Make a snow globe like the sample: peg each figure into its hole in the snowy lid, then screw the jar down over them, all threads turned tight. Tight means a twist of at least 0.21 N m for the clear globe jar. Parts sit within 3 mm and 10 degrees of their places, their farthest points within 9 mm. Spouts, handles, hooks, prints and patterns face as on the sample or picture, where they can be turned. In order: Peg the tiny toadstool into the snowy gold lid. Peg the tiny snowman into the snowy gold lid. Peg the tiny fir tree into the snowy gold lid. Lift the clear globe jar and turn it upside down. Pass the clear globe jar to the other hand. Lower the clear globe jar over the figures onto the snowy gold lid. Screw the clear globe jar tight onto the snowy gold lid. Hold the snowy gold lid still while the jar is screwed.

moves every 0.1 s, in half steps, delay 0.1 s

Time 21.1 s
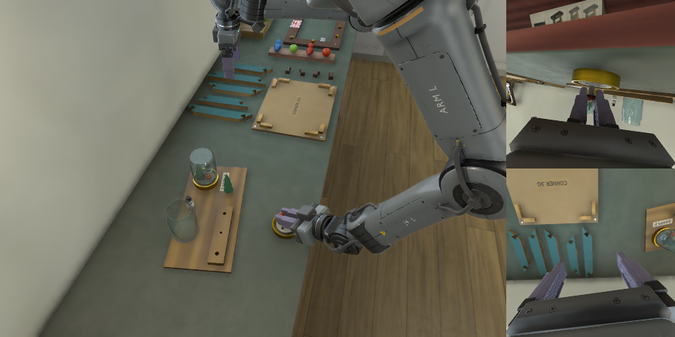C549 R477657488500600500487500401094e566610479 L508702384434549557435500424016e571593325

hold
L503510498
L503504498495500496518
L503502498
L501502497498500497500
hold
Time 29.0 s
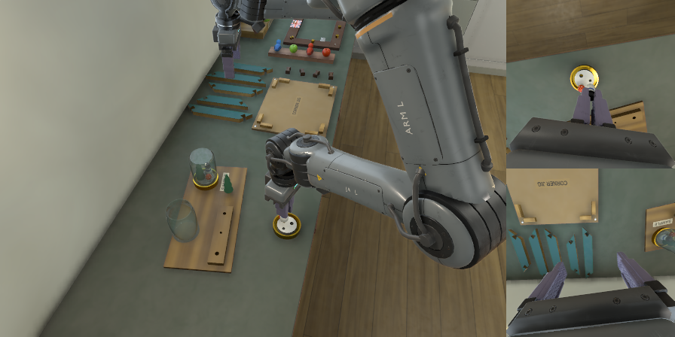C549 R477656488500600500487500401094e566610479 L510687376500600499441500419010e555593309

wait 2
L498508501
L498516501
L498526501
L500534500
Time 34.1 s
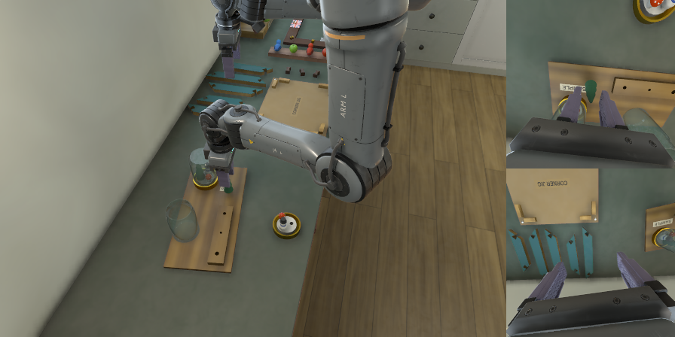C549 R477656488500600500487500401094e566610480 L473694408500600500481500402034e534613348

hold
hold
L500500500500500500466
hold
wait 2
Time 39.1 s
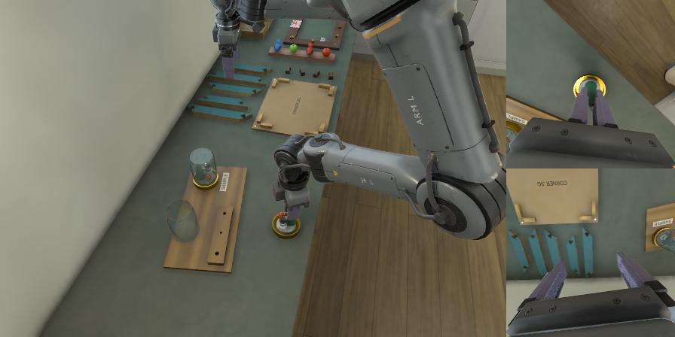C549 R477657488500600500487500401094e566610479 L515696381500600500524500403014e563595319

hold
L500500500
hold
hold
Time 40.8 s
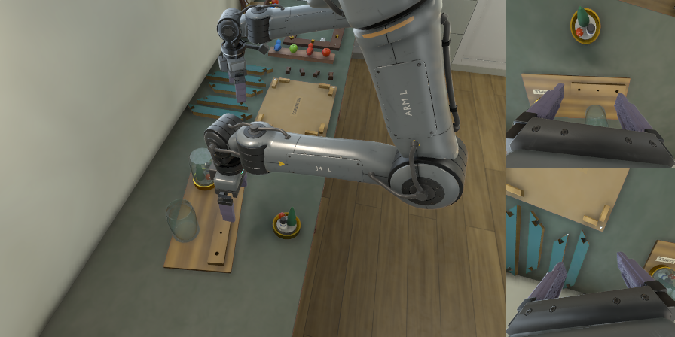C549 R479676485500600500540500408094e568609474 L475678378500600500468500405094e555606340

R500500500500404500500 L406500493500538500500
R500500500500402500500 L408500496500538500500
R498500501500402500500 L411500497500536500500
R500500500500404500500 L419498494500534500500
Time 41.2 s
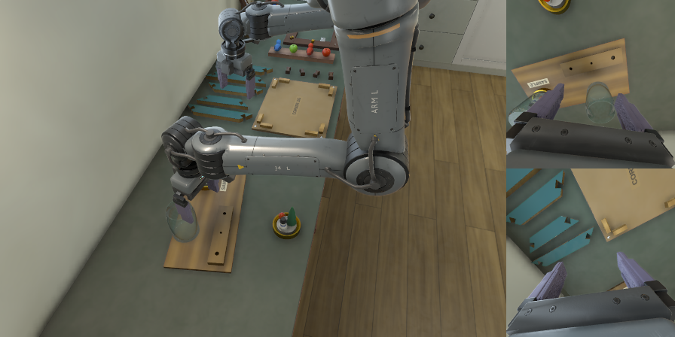C549 R479676485500600500591500460094e567609474 L455679377500600500443500418094e539612351

R500500500500404500500 L440498495500524500500
R500500500500404500500 L463500497499514503500
R502500499499404498500 L485502498499508503500
R502500499499402498500 L494500499500502500500
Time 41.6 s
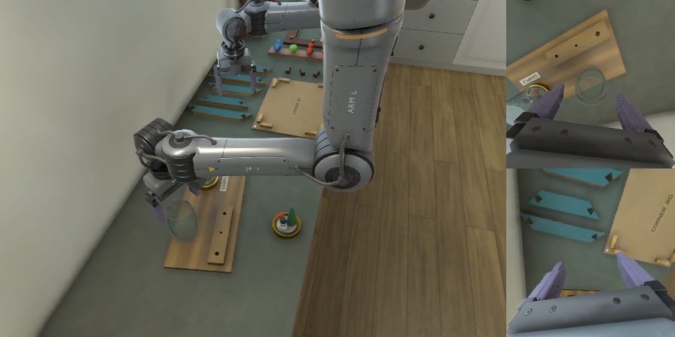C549 R479676485500600500595500532094e564610473 L446678377500600500432500427094e531613353

R500500500500402500500 L500500500
R501500502500406500500
R500500500500424500500
R499500498500446500500
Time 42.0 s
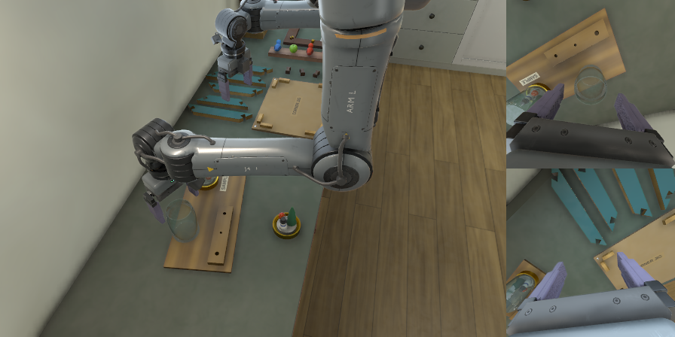C549 R479676485500600500553500585094e560611474 L446678377500600500432500426094e531613353

R500500500500472500500
hold
hold
hold
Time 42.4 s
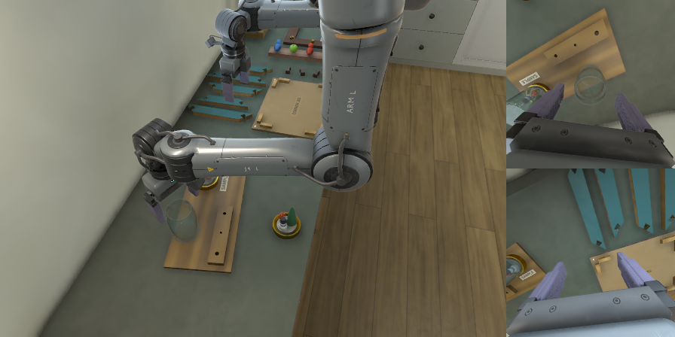C549 R479676485500600500542500591094e559611474 L446678377500600500432500426094e531613353

L500510500
L500520500
L500536500
L499550503
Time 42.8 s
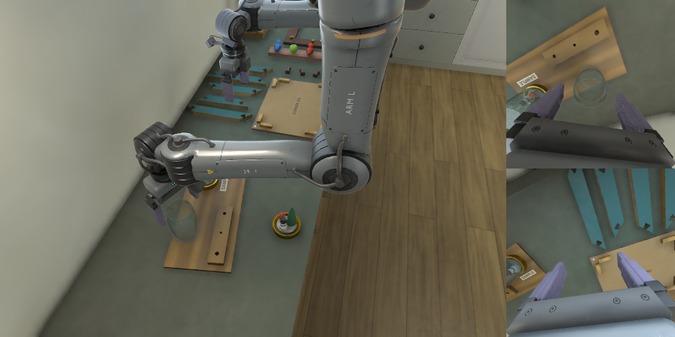C549 R479676485500600500543500590094e559611474 L446683377500600500432500426094e530613351

L500552500
L500544500
L500528500
L500514500
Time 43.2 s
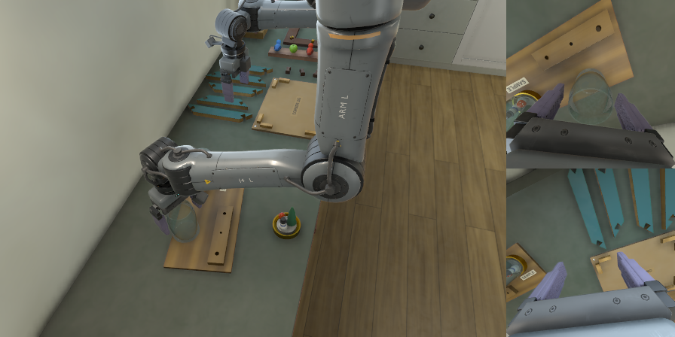C549 R479676485500600500543500590094e559611474 L446692377500600500432500426094e526613348

hold
hold
L500500500500500500473
hold
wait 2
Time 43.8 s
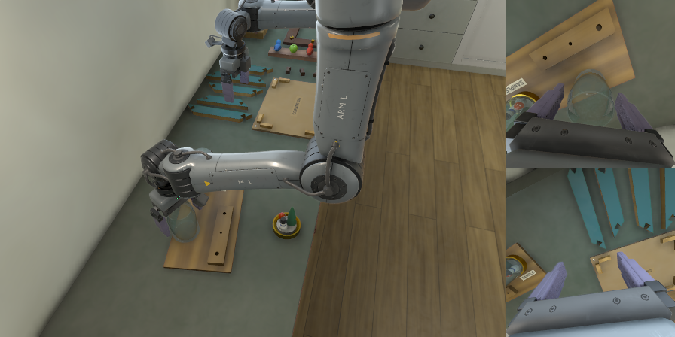C549 R479676485500600500543500590094e559611474 L446693377500600500432500426091e526613347

hold
hold
L500498500
R498496497498496504500 L500488500500500500496
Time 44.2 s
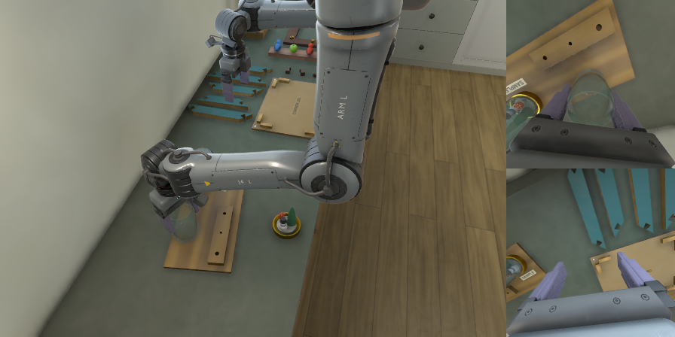C549 R479676485500600500543500590094e559611474 L446693377500600500432500426071e526613347

R497492492495492508500 L501476502
R498484485491486513500e517496482 L502462503503502505500
R494476480490482518500e523494476 L503452505508502509500
R496474474488478522500 L505458508513504518500
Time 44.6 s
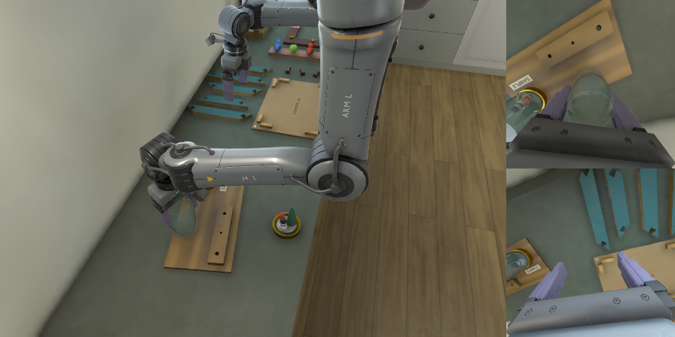C549 R478673482491599494533509594094e562610470 L446685377497600503432500427071e531613350

R493470474489476524500 L507466515520504525500
R494468471489474524500 L508470516523504528500
R494468471489474521500 L509470518524504530500
R494466471489474521500e513496506 L507468519524506530500
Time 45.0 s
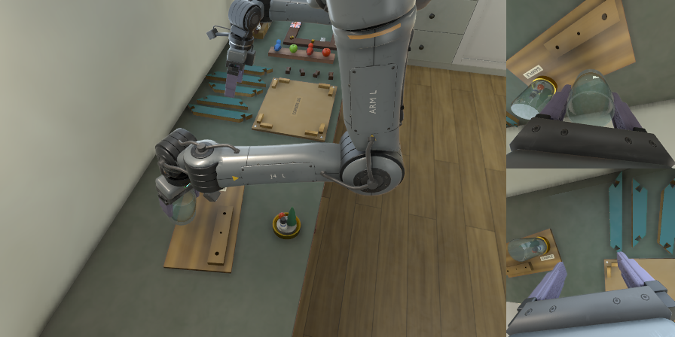C549 R476666476476596483512521597094e566609468 L448678381477595519430497429071e545611349

R494464468491474522500e521496534 L509468518525506529500
R495464470492472521500e525496551 L510468520525506529500
R496464467493470519500e519494557 L512468519524506530500
R495460465493470519500e513494558 L511466517525504532500
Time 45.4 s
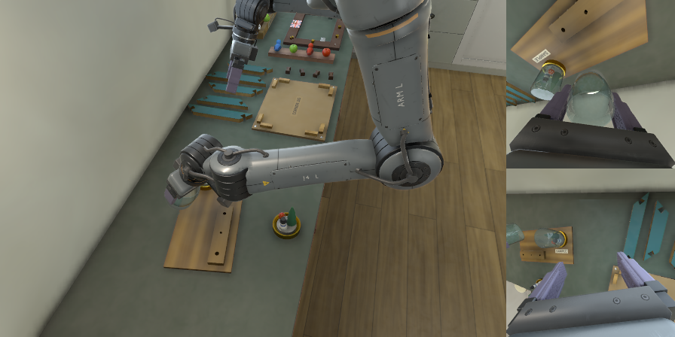C549 R475658468467590471487526596094e571608477 L450671385458583537427494432071e557607349

R495460465492470517500e508494561 L512466519525504532500
R497460464493470516500e498496568 L514464519524506530500
R497456464495468515500e489496568 L514464519524506530500
R498456463494466513500e475496573 L514464519525506529500
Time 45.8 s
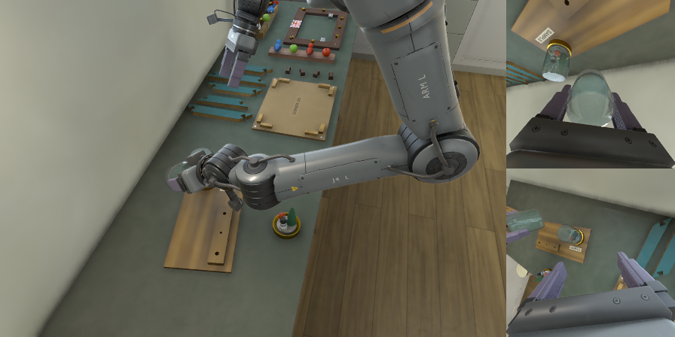C549 R475648461464584459462527588094e571607491 L453663389443563553427489433071e567602348

R498456463495466510500e464494574 L516462521525506529500
R500456462495466508500e451492580 L517462520524506530500
R502458461493466504500e439486588 L519462519524504530500
R500458462492466503500e427480591 L520460521526504531500
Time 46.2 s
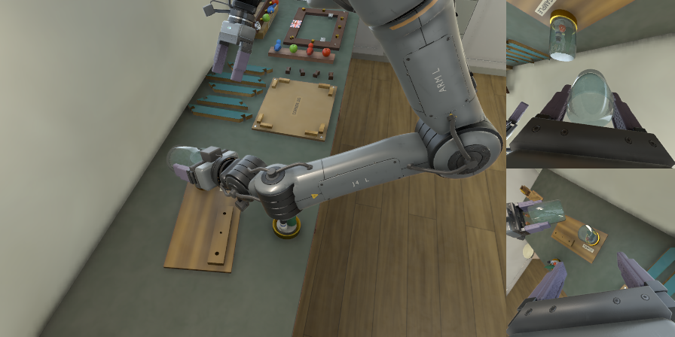C549 R475639452471580447439528575094e560605509 L457655393434538564427485433071e572598347

R501458464492464503500e418474587 L521458522526506531500
R502458466493464500500e411470577 L523458521525506529500
R505458466491466496500e407468563 L525458522525506529500
R503460467490466495500e409466550 L528458522525508529500
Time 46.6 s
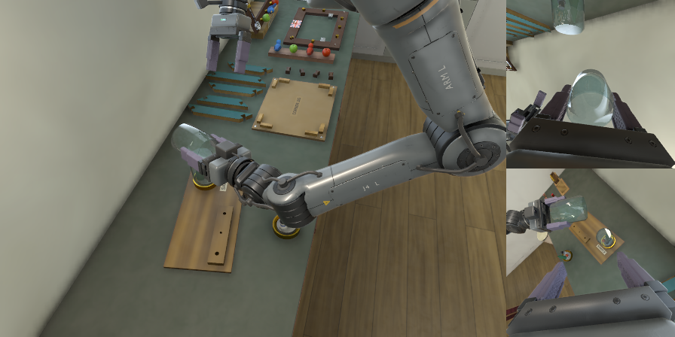C549 R475630444487577437422531554094e542599526 L462645398431510572428482433071e573597347

R504462469489466493500e410466537 L531458523525508529500
R504462469487466491500e413466526 L531456523527508528500
R505464471487468491500e419468518 L536454527527508528500
R505464471486468490500e424470510 L539454528526510526500
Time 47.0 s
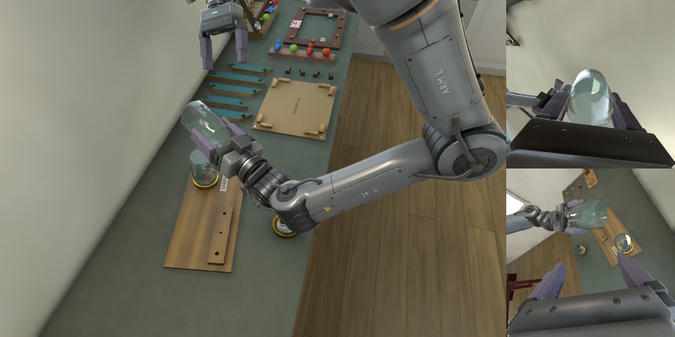C549 R477622438508571430414540531094e523592532 L469636403436481575428479434071e571598344

R506464472485470488500e428472502 L545454531528512525500
R505464473483470487500e434474497 L549454533529514524500
R507466477483472487500e437474494 L554454537527516521500
R504470481485476488500e448478492 L553460535523518514500
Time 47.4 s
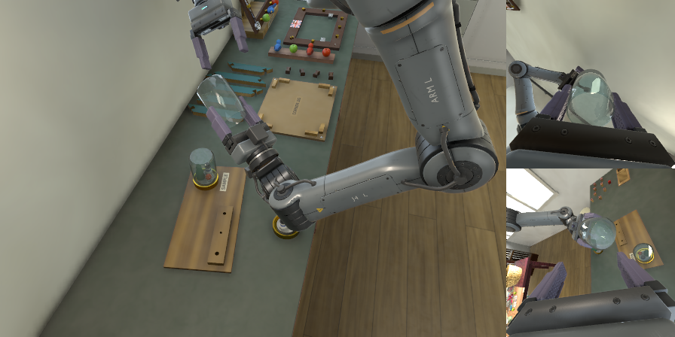C549 R478614432531561427414550506094e508586532 L480626411449455574425480437071e567601340

R504476483486480490500e459482491 L547470530518518510500
R503486489491488494500e473486495 L529482520511512507500
R500494496496496498500e487488501 L514492510505506504500
Re495494503
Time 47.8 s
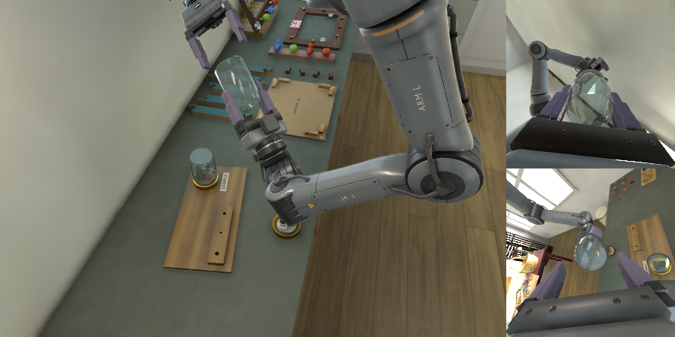C549 R478611430541554427416555494094e502582531 L487621415459446573421482442071e563602338

L501500502500502500500
R502500499
hold
hold
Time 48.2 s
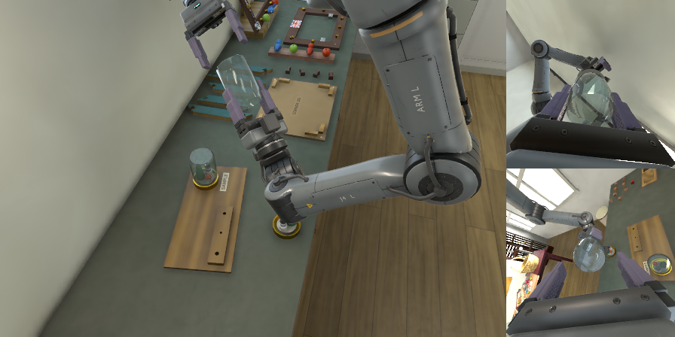C549 R479611430541554426416554494094e502582531 L487621415459446573420482442071e563602338

hold
B499501502
B497501509
B495502519
B493504530
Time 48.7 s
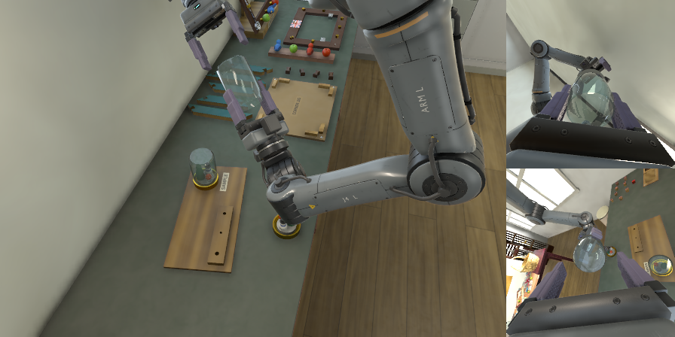C549 R479611427543554428417554492094e500582530 L488621413457446572422482440071e566602338

B490505539
B488506548
B486507556
B484508563
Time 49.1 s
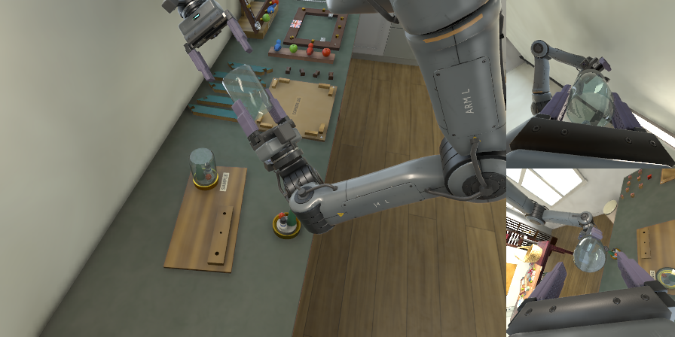C549 R483611415553554434419555480094e489582519 L494621403447446566431482430071e582602339

R500500500 B482508569
B481509573
L500500500 B480509576
B479509579
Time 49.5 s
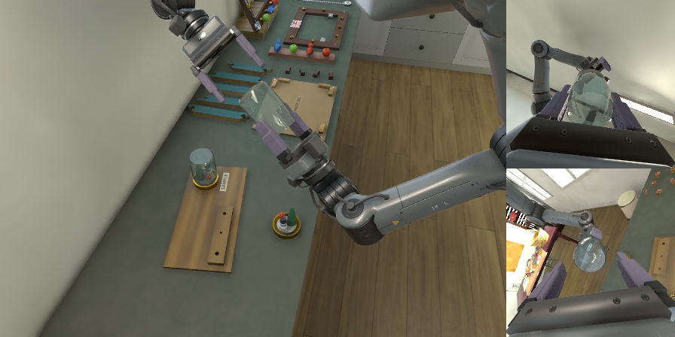C549 R492611398566554447425555462094e475582501 L505621387434446552448482416071e605602345

B479509580
B480509579
B480509576
B481508573
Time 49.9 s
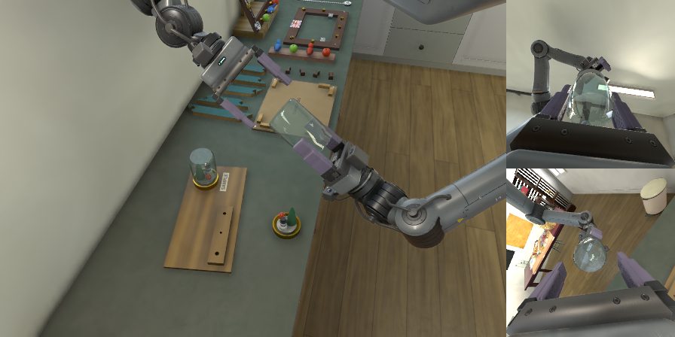C549 R506611381576554465436555446094e465582477 L522621375424446535470482406071e629602357

B482508569
B484508563
B486507556
B488506548
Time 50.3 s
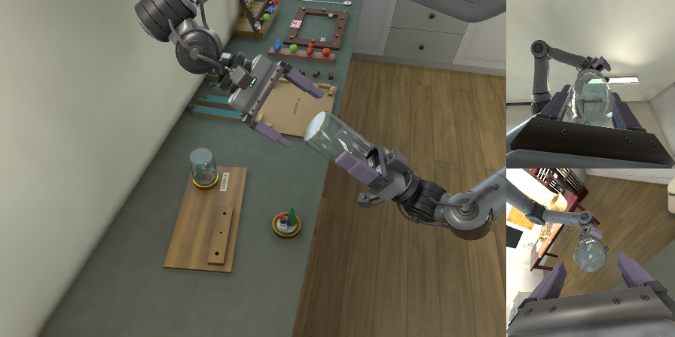C549 R521611371582554480448555434094e461582457 L537621367418446519489482402071e645602371

B490505540
B492504531
B495502520
B497501510
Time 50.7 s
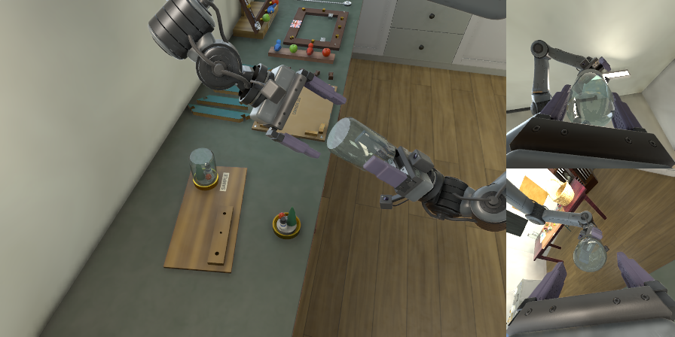C549 R528611367583554489455555429094e461582447 L545621365417446511498482402071e653602380

hold
hold
hold
hold
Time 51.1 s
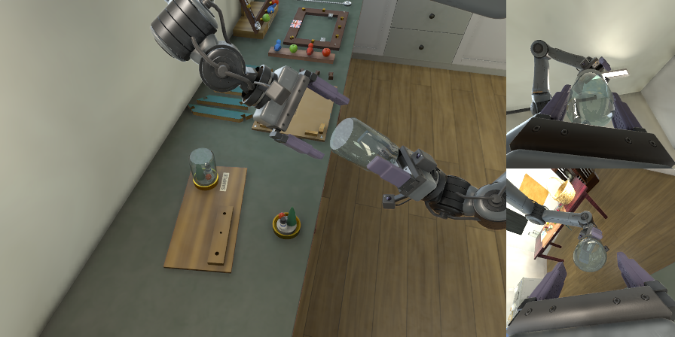C549 R529611367583554489455554429094e461582446 L545621365417446511499482402071e653602380

hold
R507504500
R516510499e498496497
R529516498e496494493
R537522495502500499500e496496490
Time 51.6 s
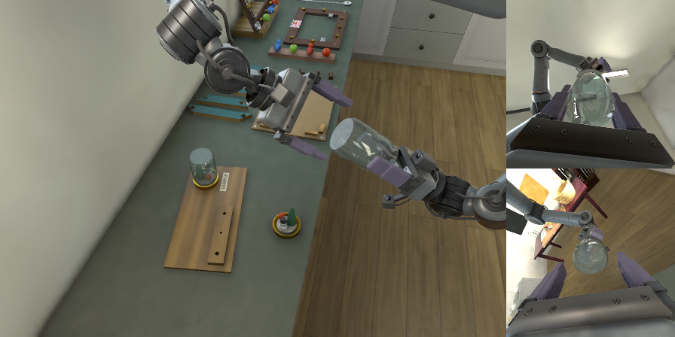C549 R532613367583554489455555429094e461582446 L545621365417446511499482402071e653602380

R543528494e500500488
R541526493e500500488
R531520497e499498491
R519512497e499498494
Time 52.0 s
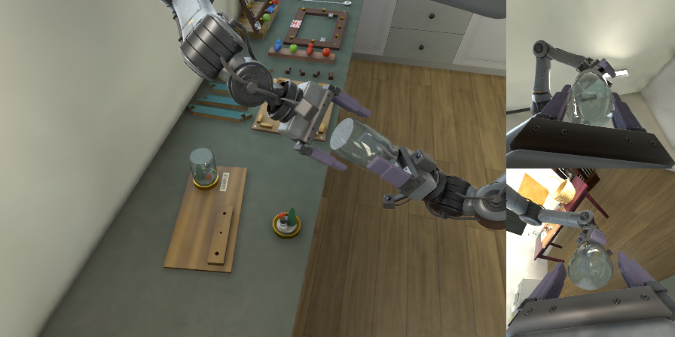C549 R541618366584554490456555430094e460582443 L545621365417446511499482402071e653602380

R509506499e498498497
hold
hold
R500498500500500500473
hold
